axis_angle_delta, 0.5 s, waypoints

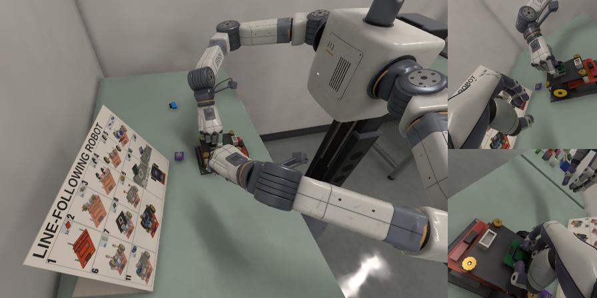R 510 5 87, -6 1 -100, 0 100 1, 12, tips 18 27 107, 18 65 108, 6 45 63, -10 42 56, -22 42 51. L 537 209 188, 13 -32 -94, -36 87 -34, 26, tips 15 -26 125, 24 -67 125, 7 -67 126, -10 -40 66, -21 -39 60. Base. Camera 646 549 657, -20 -65 -73, -97 25 4

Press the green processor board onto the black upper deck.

right position: 0.0 0.0 -0.4; gripper: 0.0; thumb: 0.0 0.7 -0.3; index: 0.1 -0.9 -0.4; middle: 0.0 -0.1 0.1; ring: 0.0 -0.1 0.1; little: 0.1 -0.1 0.1
left position: 0.0 0.0 0.0; gripper: 2.6; thumb: 0.0 0.0 0.0; index: 0.0 0.0 0.0; middle: 0.0 0.0 0.0; ring: 0.0 0.0 -0.1; little: 0.0 0.0 0.0
base: 0.0 0.0 0.0
